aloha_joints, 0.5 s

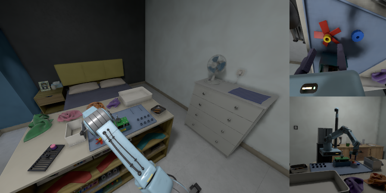R joints -25 58 -16 69 -1 65 51, 676 190 68, 0 -1 -100, 88 47 -1, 59. Torso joints 516. Base. Camera 18 138 729, 74 -44 -50, -51 -86 0
[-0.445, 1.007, -0.287, 1.207, -0.023, 1.139, 0.891, 0.82, 0.516, 0.000, 0.000, 0.000]

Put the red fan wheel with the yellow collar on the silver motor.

[-0.440, 1.046, -0.282, 1.210, 0.010, 1.084, 0.918, 0.82, 0.516, 0.000, 0.000, 0.000]
